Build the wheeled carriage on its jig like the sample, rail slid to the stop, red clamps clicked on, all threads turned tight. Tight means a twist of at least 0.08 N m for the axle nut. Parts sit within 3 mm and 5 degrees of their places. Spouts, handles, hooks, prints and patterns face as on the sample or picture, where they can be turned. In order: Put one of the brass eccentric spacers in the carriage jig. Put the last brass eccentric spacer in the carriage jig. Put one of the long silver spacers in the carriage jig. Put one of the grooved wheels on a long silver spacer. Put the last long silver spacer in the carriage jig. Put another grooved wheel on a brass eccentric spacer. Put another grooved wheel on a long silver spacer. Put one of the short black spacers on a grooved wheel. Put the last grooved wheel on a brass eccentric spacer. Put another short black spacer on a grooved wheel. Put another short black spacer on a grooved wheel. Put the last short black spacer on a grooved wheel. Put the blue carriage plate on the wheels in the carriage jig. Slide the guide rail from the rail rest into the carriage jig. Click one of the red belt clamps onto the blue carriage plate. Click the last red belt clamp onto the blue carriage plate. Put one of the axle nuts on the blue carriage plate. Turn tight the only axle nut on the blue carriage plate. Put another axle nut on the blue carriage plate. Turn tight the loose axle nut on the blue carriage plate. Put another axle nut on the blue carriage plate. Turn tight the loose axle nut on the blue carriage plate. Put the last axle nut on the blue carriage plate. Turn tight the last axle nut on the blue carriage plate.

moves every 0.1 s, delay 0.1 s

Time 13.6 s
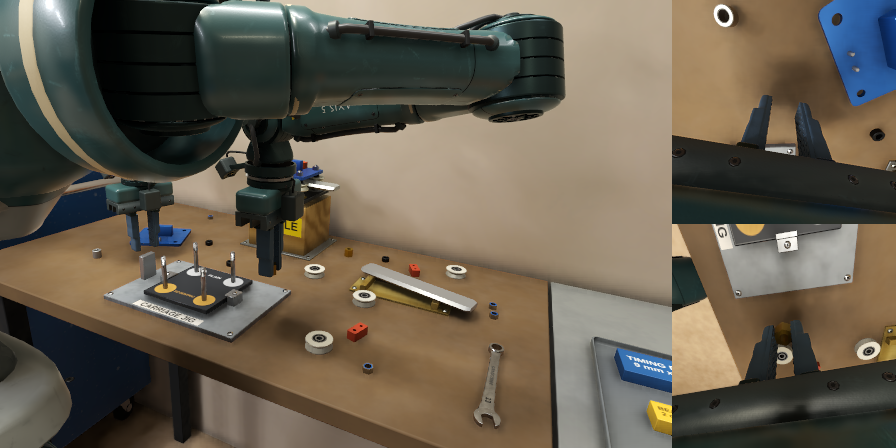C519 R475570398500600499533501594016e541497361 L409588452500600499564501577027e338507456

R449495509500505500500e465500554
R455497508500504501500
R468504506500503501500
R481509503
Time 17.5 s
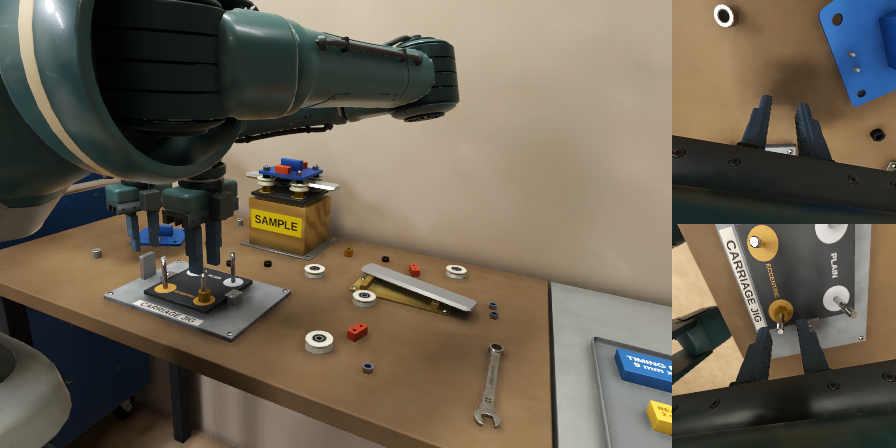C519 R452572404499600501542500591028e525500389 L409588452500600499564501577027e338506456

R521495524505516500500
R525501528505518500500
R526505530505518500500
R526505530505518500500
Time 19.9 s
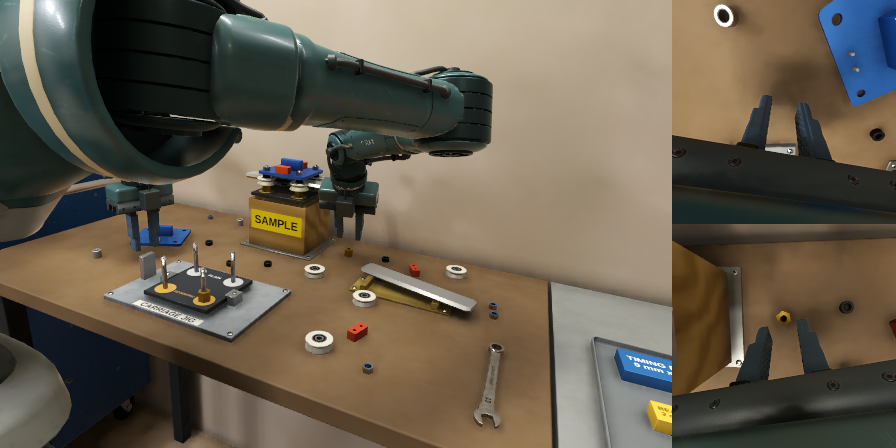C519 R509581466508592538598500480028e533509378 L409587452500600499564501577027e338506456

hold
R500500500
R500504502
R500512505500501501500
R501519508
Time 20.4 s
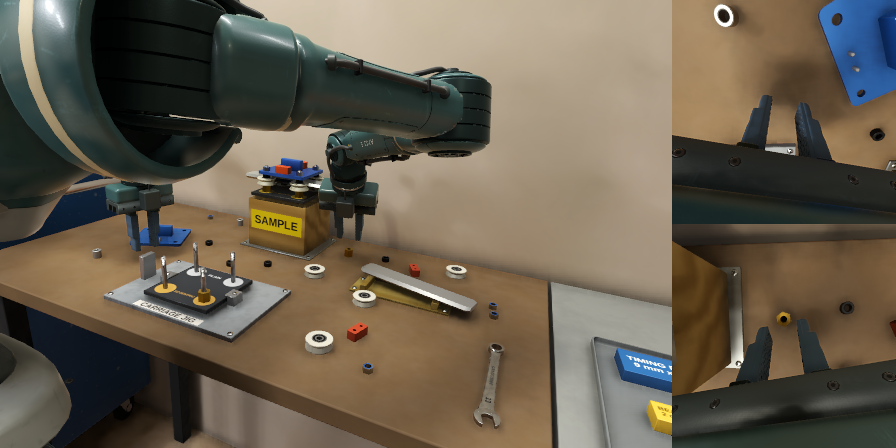C519 R509582467508592538598500480028e532509379 L409587452500600499564500577027e338506456

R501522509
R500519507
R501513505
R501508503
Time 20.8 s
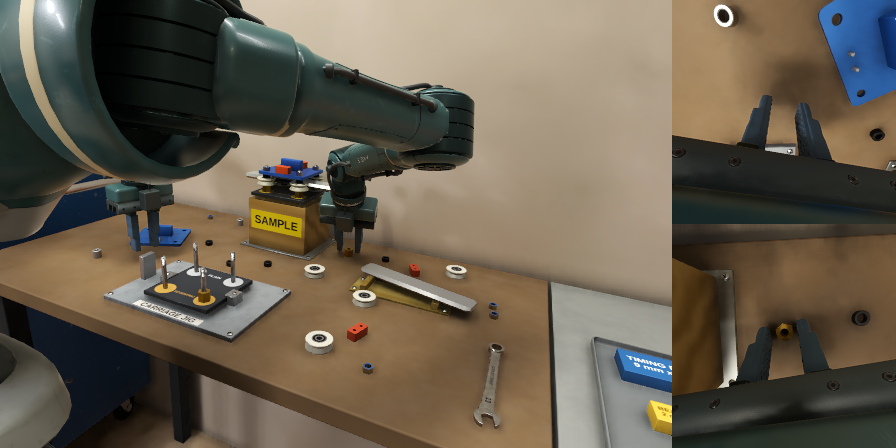C519 R509590470507592538598501479028e529514382 L409587452500600499564501577027e338506456

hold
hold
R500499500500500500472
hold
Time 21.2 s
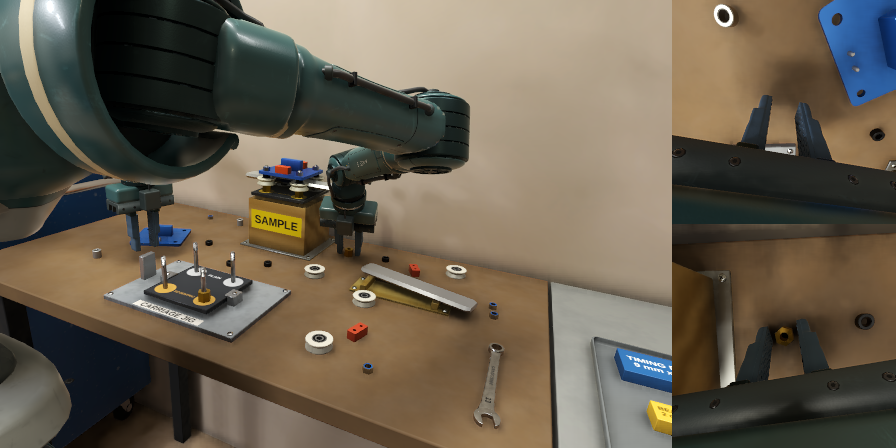C519 R510592471507592538598501479028e528515382 L409587452500600499564501577027e338506456

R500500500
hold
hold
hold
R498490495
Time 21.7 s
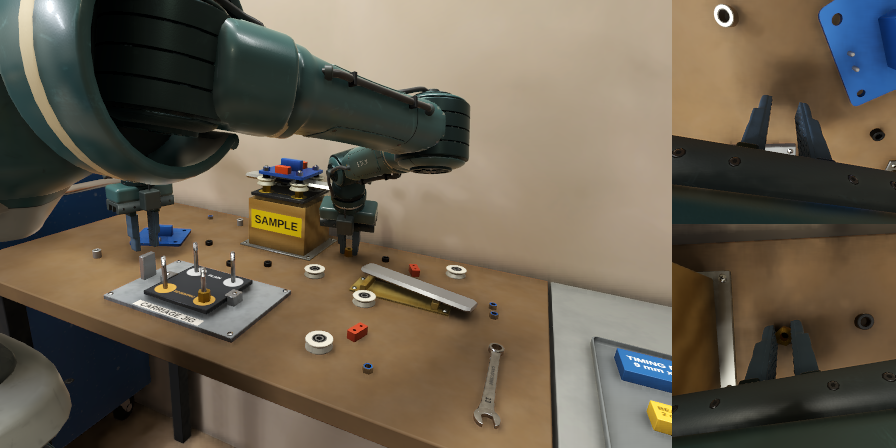C519 R510592471507592538598501479016e529515382 L409587452500600499564501577027e338506456

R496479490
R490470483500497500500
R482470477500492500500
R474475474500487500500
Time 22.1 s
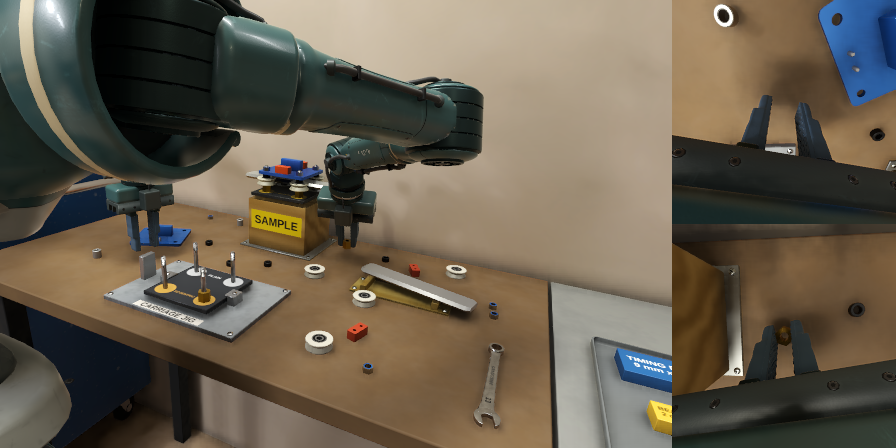C519 R507584467507592538598501480016e532511379 L409587452500600499564501577027e338506456

R469484473500483500500e510488487
R465491473499481500500
R464494473499481500500
R464496473499481500500
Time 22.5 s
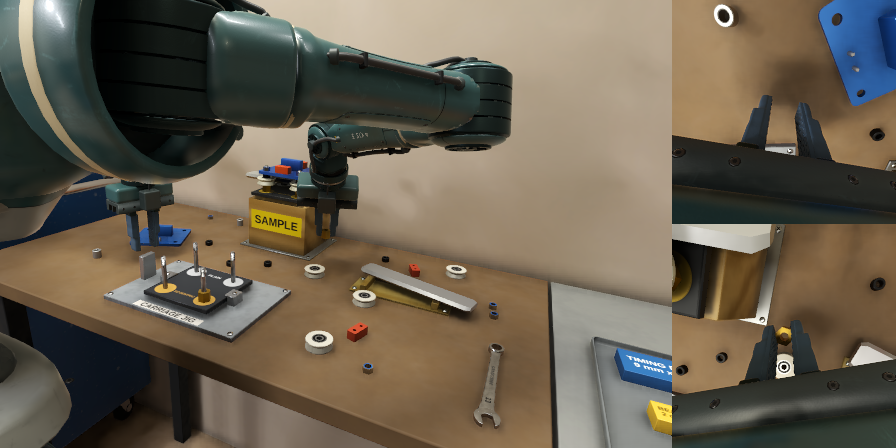C519 R495576456498592539600501503016e536506373 L409587452500600499564501577027e338506456

R464495473500481501500
R463495473500481501500
R463495473500481500500e499496502
R464495473500480500500e498494504
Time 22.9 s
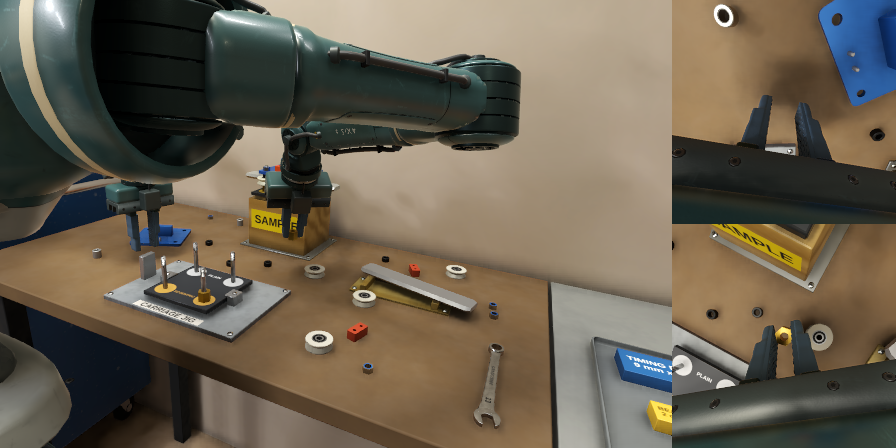C519 R479574445487592537595501531016e537506371 L409587452500600499564501577027e338506456

R464494473500481500500
R464495473499481500500
R464495473499481500500
R464495473500481500500
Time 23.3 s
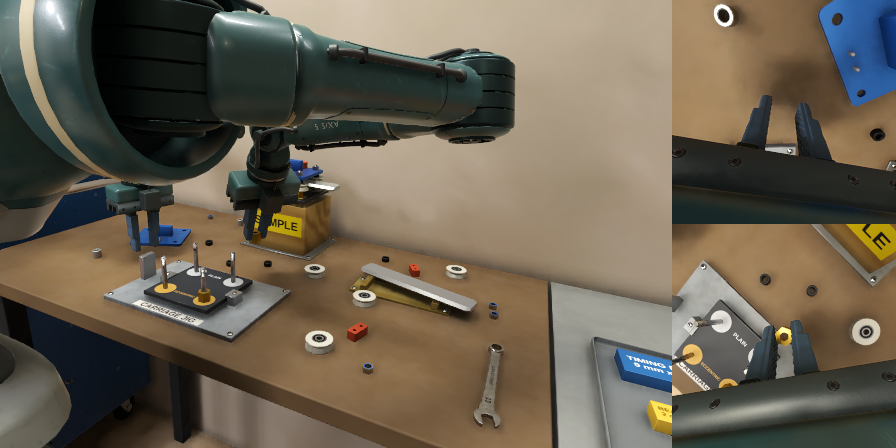C519 R463571434477592532583501556016e536504374 L409587452500600499564501577027e338506456

R464494472500481501500
R464494472500481501500
R465495472500481500500e486496518
R465496473500481500500
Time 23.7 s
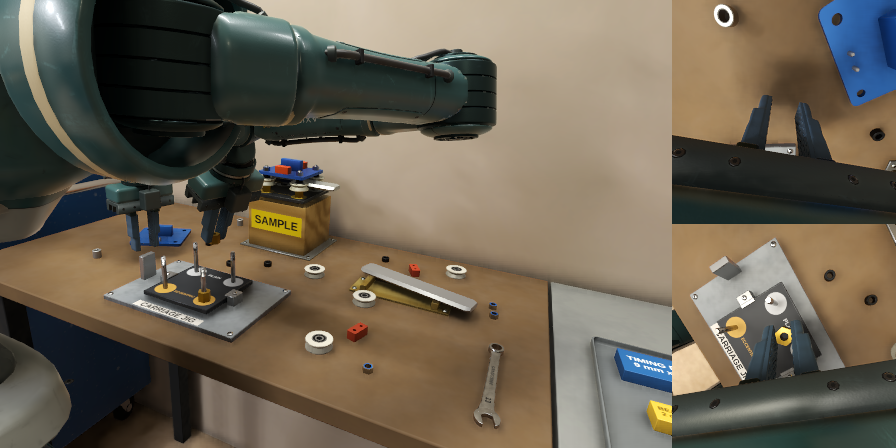C519 R447569422469592524564501577016e532504379 L409587452500600499564501577027e338506456

R467497474500483500500
R476503480499488500500
R485508488500493500500
R493508495500496500500
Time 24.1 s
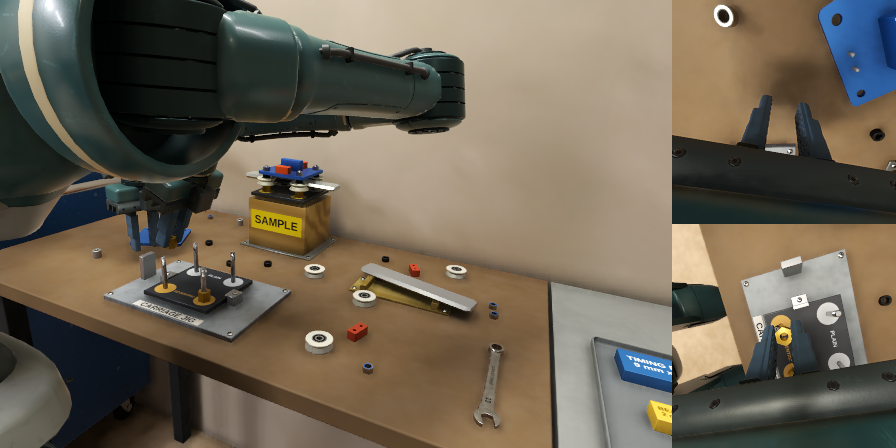C519 R434568412464592516544501590016e526504387 L409587452500600499564500577027e338506456

hold
hold
hold
hold
R501502501500501501500
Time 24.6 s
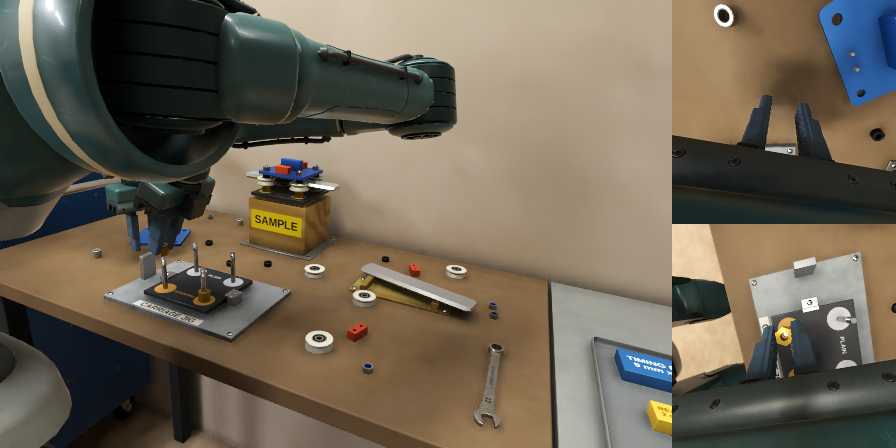C519 R432570411464592515540501592016e525506389 L409587452500600499564501577027e338506456

R501504501
R501506500
R500506500
R500506500
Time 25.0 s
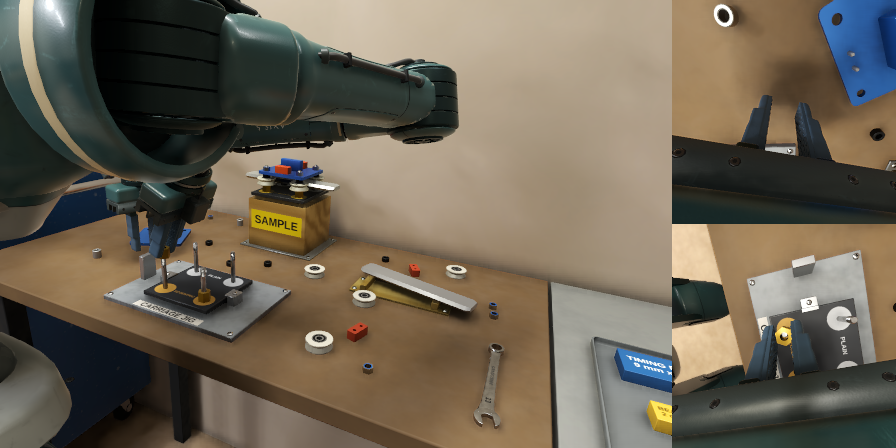C519 R432571411463591515541501591016e525507388 L409587452500600499564500577027e338506456

R500506500
R500506500
R501506500
R501506500
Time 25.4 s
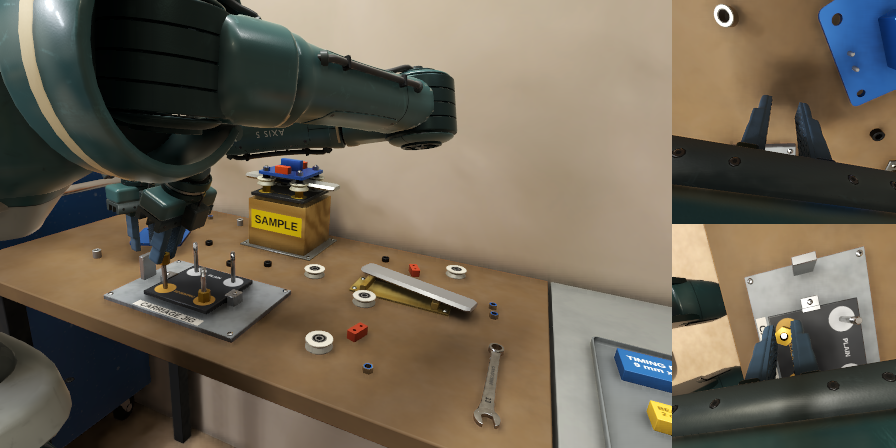C519 R432574411463592515541501591016e525509388 L409587452500600499564501577027e338506456

R501504500
R501502500
hold
hold
L492492499
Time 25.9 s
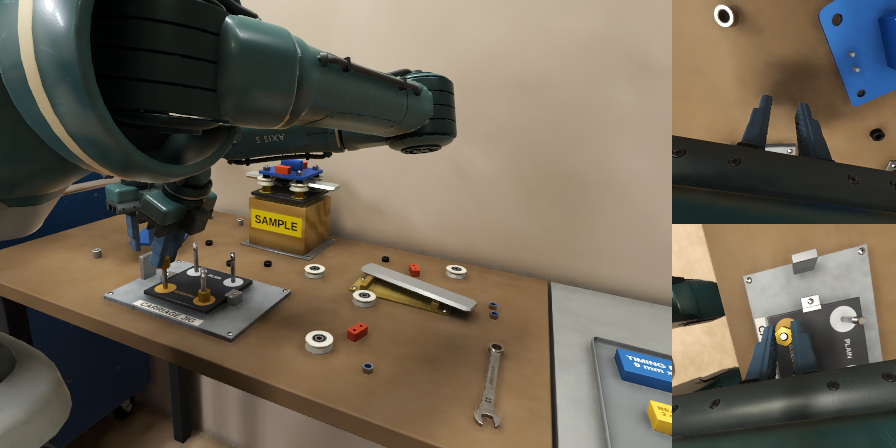C519 R432575411463591515541502591016e525510388 L409587452500600499564500577027e338506456

L483485497
L471486496
L464491494
L467495494
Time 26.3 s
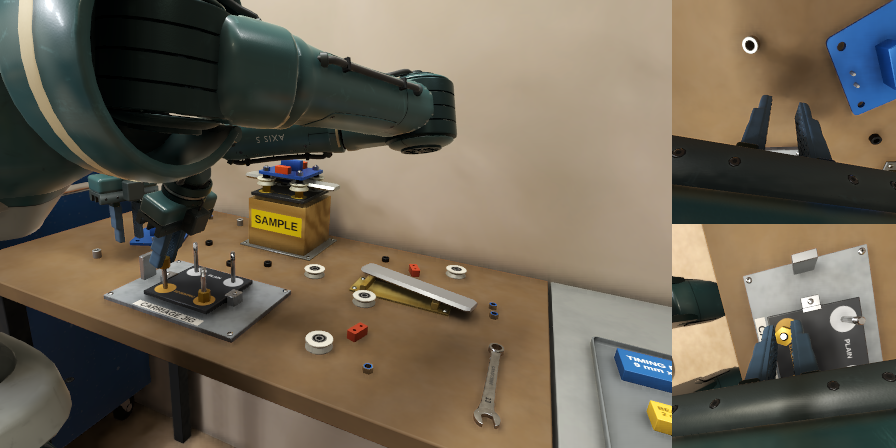C519 R432575411463591515541502591016e525510388 L400583451500600499564500577027e330504453

L475497496
L486499498
hold
hold
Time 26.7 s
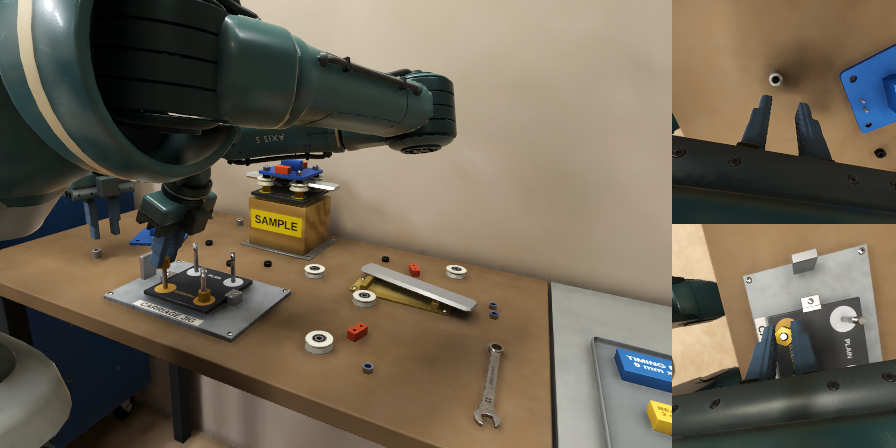C519 R432575411463592515541502591016e525510388 L391581450500600499564500577027e319503447

hold
R501508500 L492505500
R500516500e496506502 L485512499
R500520500e498508501 L487519499
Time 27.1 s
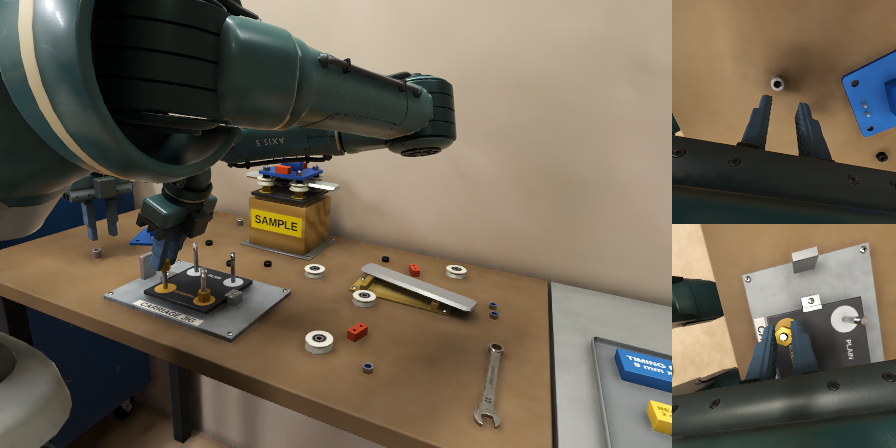C519 R432578411463591515541502591016e525511388 L389583450500600499564501577027e318503446

R500518500 L493523500
R501514500 L497520500
R500509500 L499513500
R500505500 L500506500
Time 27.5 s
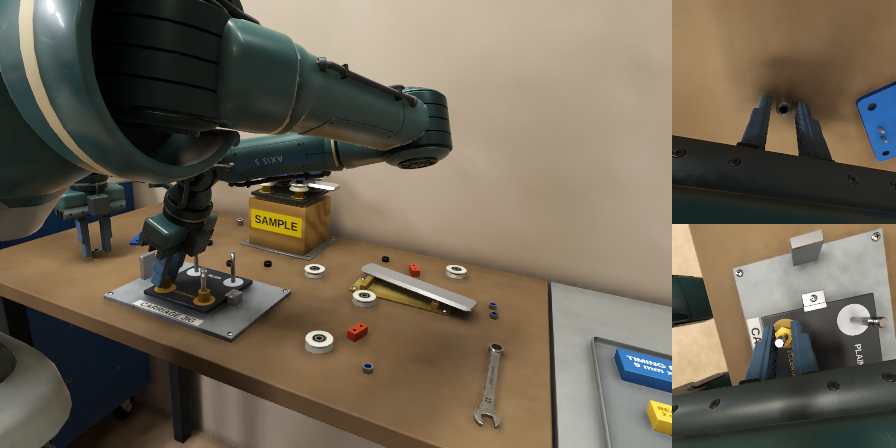C519 R432584411463591515541502591016e524514388 L386591450500600499564501577027e317506444

hold
hold
R501501500499500500510 L501500500500500500473
R501501500499500500508
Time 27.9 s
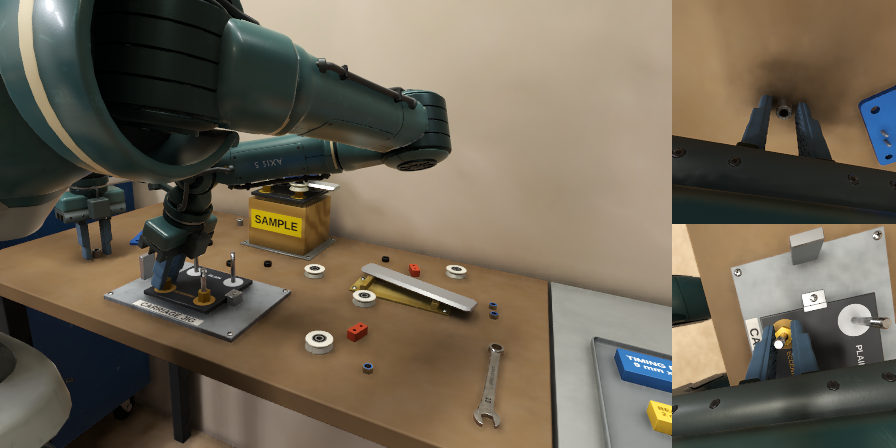C519 R432585411463592515541501591016e524515388 L386592450500600499564501577027e317506445

R500501500
hold
hold
hold
R500488500
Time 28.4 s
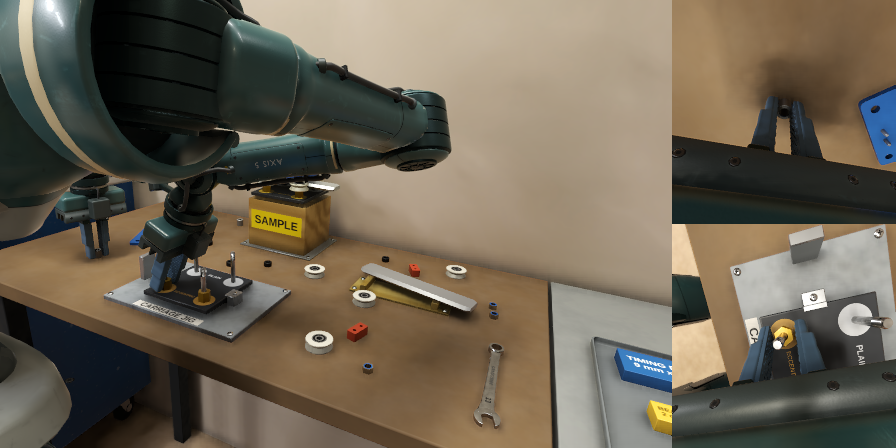C519 R432585411463592515541502591024e524515388 L386592450500600499564501577015e317506445

R500475500500500500527 L500498500
R502465501 L500489500
R505461502500499499500 L502478499
R514470505501498497500 L509469497
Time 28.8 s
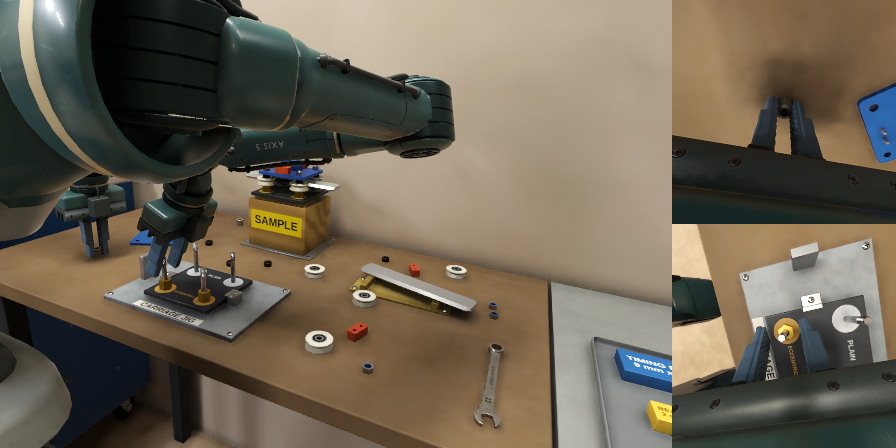C519 R432576411463592515541502591037e525510388 L386590450500600499564500577015e317506444

R525485508501497495500 L517467494e511487509
R538497514501495493500 L529473491
R549503518500494491500e518485480 L540480487
R553506519500494491500e516487478 L546487484
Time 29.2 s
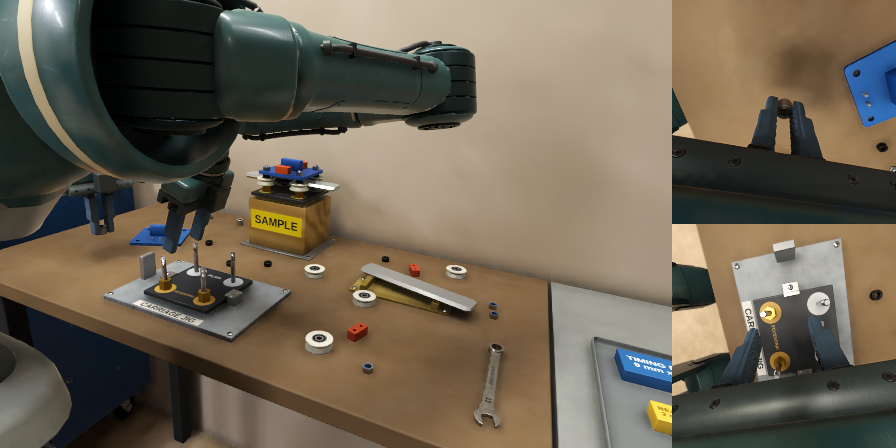C519 R442568415469594514537498593051e530502383 L393578447500600499564500577015e321501448

R554506519501494490500 L549490484
R553506518501494490500 L550492483
R553505519500494490500 L550492483
R554505520500494490500 L550492483
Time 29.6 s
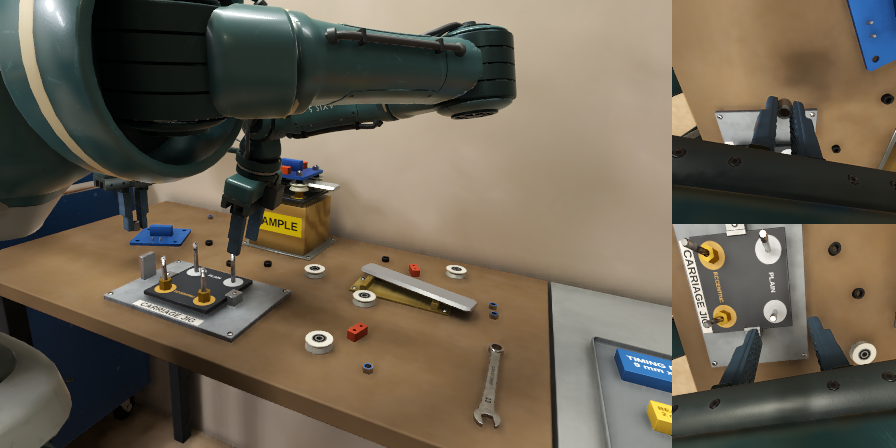C519 R465571422481597512527493596051e536497374 L413573440499600499563501577015e342500458

R554505519500494490500 L549492484
R554505519499494490500e505494491 L547492484
R554505519499494489500e502494496 L542495486
R554505519500494489500 L529502490
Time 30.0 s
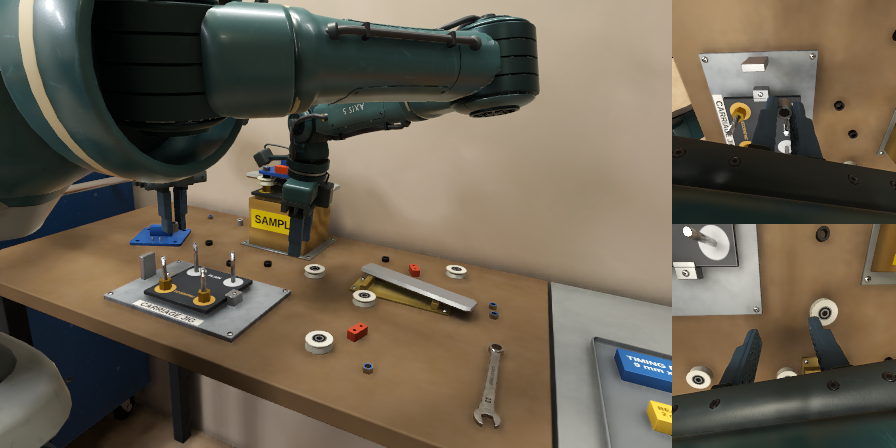C519 R489573429494599510518492598051e539496368 L434569432499600499563501577015e365501461

R553505519499494490500 L516508494
R553504519499494490500 L507507498
R553504520499494489500
R553504520499495489500
